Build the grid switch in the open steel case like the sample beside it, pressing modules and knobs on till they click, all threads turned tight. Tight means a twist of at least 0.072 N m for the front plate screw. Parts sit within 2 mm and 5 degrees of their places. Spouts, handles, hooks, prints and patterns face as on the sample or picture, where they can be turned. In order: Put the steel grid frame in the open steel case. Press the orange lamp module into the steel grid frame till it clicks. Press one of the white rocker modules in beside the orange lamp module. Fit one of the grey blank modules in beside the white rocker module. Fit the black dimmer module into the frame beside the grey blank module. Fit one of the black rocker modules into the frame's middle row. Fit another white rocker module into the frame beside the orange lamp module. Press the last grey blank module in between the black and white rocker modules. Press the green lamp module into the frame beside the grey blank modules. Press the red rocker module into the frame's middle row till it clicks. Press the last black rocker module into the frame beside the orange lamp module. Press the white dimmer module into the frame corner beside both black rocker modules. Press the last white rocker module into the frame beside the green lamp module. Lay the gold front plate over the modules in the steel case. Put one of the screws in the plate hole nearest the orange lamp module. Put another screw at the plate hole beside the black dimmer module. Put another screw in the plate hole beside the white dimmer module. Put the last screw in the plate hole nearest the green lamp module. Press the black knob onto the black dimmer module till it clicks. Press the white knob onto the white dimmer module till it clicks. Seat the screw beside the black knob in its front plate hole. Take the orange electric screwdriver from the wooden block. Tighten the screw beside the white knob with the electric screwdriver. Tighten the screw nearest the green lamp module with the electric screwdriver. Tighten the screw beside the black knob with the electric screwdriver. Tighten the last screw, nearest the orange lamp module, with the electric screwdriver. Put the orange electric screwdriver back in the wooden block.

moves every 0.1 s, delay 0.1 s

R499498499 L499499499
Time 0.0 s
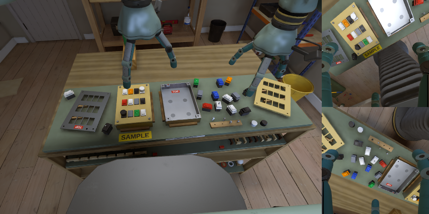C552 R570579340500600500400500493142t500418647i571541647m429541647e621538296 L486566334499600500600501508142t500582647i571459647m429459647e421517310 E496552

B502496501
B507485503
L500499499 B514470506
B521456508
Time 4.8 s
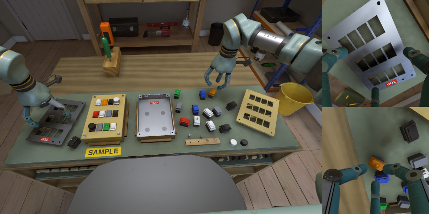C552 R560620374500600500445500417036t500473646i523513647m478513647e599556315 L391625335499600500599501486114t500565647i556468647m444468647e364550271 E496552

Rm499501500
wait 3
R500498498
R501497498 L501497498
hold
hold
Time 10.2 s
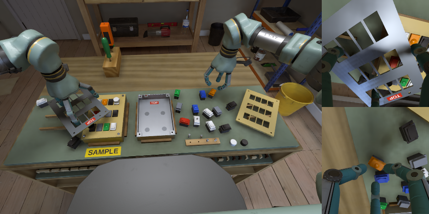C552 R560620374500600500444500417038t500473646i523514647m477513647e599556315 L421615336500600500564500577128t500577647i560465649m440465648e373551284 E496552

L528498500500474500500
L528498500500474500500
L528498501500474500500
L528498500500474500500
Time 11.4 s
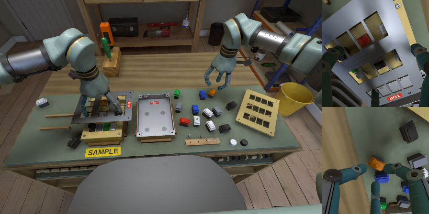C552 R560620374500600500444500417038t500473646i523514647m477513647e599556315 L445615337500600500489500599128t500577647i560465649m440465648e386557297 E496552

L527499501500474500500
L528498501500473500500
L527498500500473500500
L528498500500473500500
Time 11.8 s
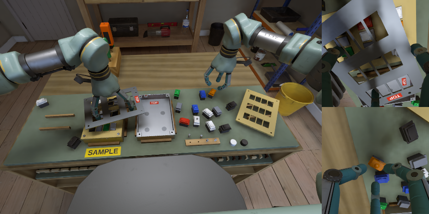C552 R560620374500600500444500417038t500473646i523514647m477513647e599556315 L454615338500600500462500593128t500577647i560465649m440465648e392559302 E496552

L527499500500474500500
L527498500500474500500
L527498500500474499500
L527498500500474499500
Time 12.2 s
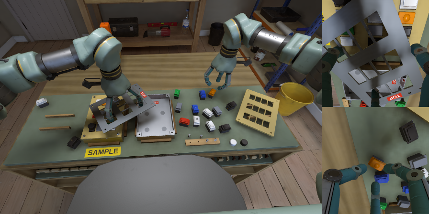C552 R560620374500600500444500417038t500473646i523514647m477513647e599556315 L463615338500600500436500576128t500577647i560465649m440465648e400562307 E496552

L527499500500474499500
L527498500500474500500
L527498500500474500500
L527498500500473500500
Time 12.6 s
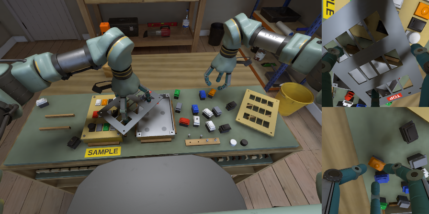C552 R560620374500600500444500417038t500473646i523514647m477513647e599556315 L471615339500600500417500556128t500577647i560465649m440465648e408565310 E496552

L527498500500473500500
L527499500500474500500
L527499500500474500500e528503509
L527499500500474500500e526501508
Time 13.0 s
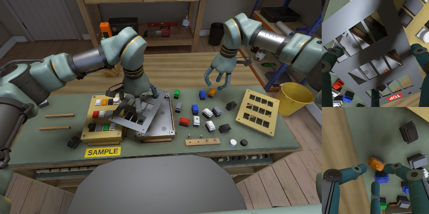C552 R560620374500600500444500417038t500473646i523514647m477513647e599556315 L480615339500600500405500531128t500577647i560465649m440465648e416567313 E496552

L526499500500474500500e526498508
L525500500500474499500e524498507
L522504500500477499500
L519509500500481499500
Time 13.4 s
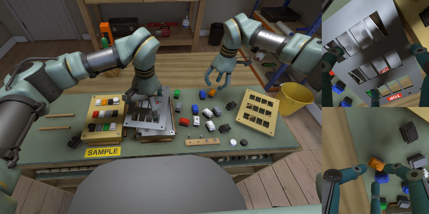C552 R560620374500600500444500417038t500473646i523514647m477513647e599556315 L488615340500600500400500504129t500577647i560465649m440465648e422567315 E496552

L513517499500487500500
L507523499e509510500
L503527499
L500526499
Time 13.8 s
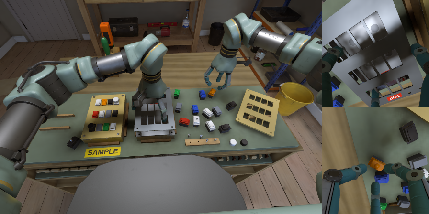C552 R559620374500600500444500417038t500473646i523514647m477513647e599556315 L491622340500600500400500493129t500577647i560465649m440465648e426570315 E496552

L500518499
L499510499
hold
hold
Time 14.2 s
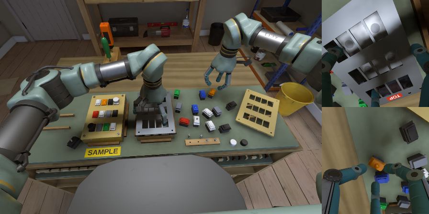C552 R559620374500600500444500417038t500473646i523514647m477513647e599556315 L491627340500600500400500493129t500577647i560465649m440465648e426572315 E496552

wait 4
L498498499
hold
hold
hold
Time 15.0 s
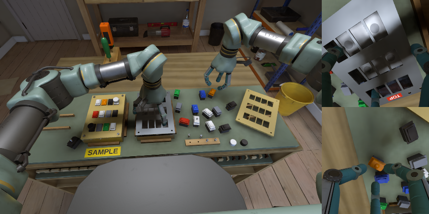C552 R559620374500600500444500417038t500473646i523514647m477513647e599556315 L491627340500600500400500493129t500577647i560465649m440465648e426573315 E496552

hold
L499499498
L499500498501499499500
L499502498
L499504499
L499505499
L499506499
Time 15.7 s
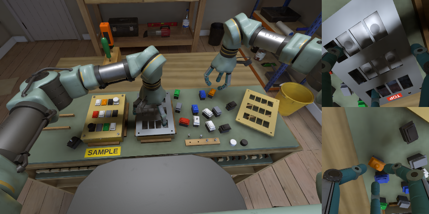C552 R559620374500600500444500417038t500473646i523514647m477513647e599556315 L491628340501600501400501492129t500577647i560465649m440465648e425574314 E496552

L499505499
hold
hold
hold
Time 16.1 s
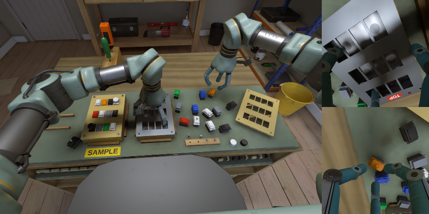C552 R559620374500600500444500417038t500473646i523514647m477513647e599556315 L491630340500600500400500492129t500577647i560465649m440465648e425575314 E496552

R499508498 Lt500491503i499504501m501504501
R499517498 L499498499t500497501i500502500m500502500
R499524498500499500500 Lt500501500i501500500m499500500
R499524498 Lt500502500i502499500m498499500
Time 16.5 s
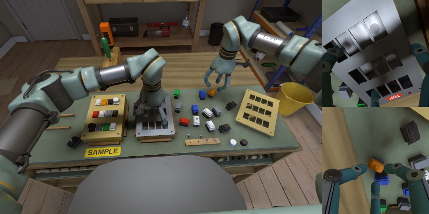C552 R559624374500600500445500417038t500473646i523514647m477513647e599558315 L491630340500600500400500492130t500579647i560464648m439464648e425575314 E496552

R499521498 Lt500503500i503499500m496499500
R499517498 L499498498t500503500i504498501m496498501
Lt500503500i506497500m494497500
R499505499 Lt500501500i505497499m495498499
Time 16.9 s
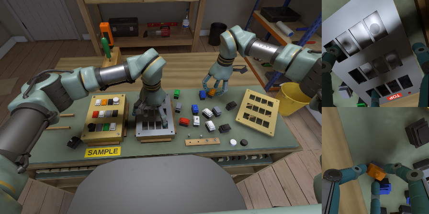C552 R559630373500600500445500416038t500473646i523514647m477513647e598562315 L491629340501600501400501492141t500583646i566461649m433461649e425575314 E496552

Lt500499500i504498498m497498498
Rt500504500i496498500m504498500 Lm498499498
Rt500505500i496497500m504497500
Ri495497500m504497500
